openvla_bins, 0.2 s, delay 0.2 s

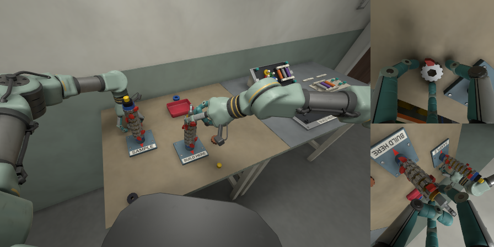R 34 -17 520, -64 16 75, -55 -78 -30, 35, tips 0 28 102, 22 11 152, -22 11 152. L -266 6 746, 0 70 71, 100 2 -2, 61, tips 0 39 147, 33 -19 147, -33 -19 146. Base. Head 7 45. Camera 550, 0 -70 -71

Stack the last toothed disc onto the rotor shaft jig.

128 128 128 128 128 128 73 128 128 128 128 128 127 128 128 127 128 128 128 128 128 128 111 128 128 128 128 128 128 128 128 128 128 128 128 128 128
